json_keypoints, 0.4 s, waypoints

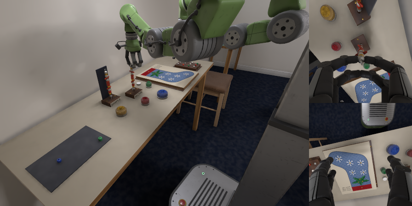R 451 -248 206, 0 0 -100, 0 100 0, 126, tips 18 -74 147, 18 74 147, -18 74 147, -18 -74 147. L 596 16 170, 0 0 -100, 95 -31 0, 9, tips 18 13 130, 18 -12 130, -18 -6 130, -18 5 130. Base. Camera -62 567 495, 57 -61 -55, -74 -67 -2
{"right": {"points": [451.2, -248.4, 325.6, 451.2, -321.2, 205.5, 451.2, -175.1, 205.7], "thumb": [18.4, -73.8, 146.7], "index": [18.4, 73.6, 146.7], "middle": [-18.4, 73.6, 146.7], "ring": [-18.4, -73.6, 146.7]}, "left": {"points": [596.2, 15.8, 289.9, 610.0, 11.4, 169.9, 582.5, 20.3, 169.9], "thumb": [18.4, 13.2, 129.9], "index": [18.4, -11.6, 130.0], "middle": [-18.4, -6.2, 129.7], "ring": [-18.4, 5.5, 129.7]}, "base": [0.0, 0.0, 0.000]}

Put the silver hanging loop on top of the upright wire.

{"right": {"points": [451.2, -247.9, 325.7, 451.2, -320.9, 205.7, 451.3, -174.8, 205.8]}, "left": {"points": [585.9, 26.8, 289.9, 589.7, 17.8, 169.9, 582.1, 36.2, 169.9], "thumb": [18.4, 8.1, 127.6], "index": [18.4, -3.8, 125.9], "middle": [-18.4, 0.2, 126.2], "ring": [-18.4, -1.0, 126.1]}}
